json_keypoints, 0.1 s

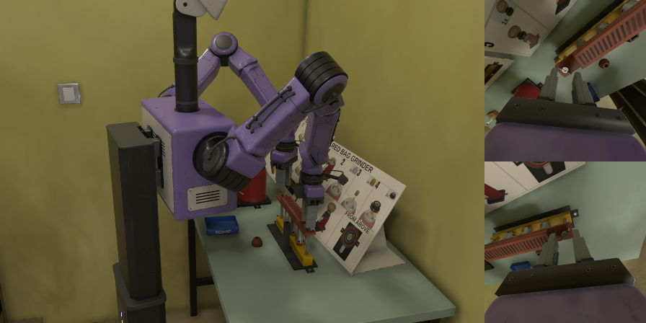R 359 -157 152, -1 0 -100, -26 -96 0, 30. L 401 75 165, 0 0 -100, -85 -52 0, 30. Base. Camera -335 -1213 814, 39 85 -36, 91 -41 1
{"right": {"points": [359.8, -157.1, 271.5, 365.8, -132.6, 151.5, 352.5, -181.1, 151.5]}, "left": {"points": [401.4, 75.1, 284.9, 380.0, 61.8, 164.9, 422.8, 88.1, 164.9]}, "base": [0.0, 0.0, 0.000]}

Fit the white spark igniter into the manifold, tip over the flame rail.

{"right": {"points": [359.5, -157.2, 276.9, 362.2, -132.0, 156.9, 355.3, -181.9, 156.8]}, "left": {"points": [401.5, 75.0, 284.9, 380.1, 61.8, 164.9, 422.9, 88.1, 164.9]}, "base": [0.2, 0.0, 0.000]}
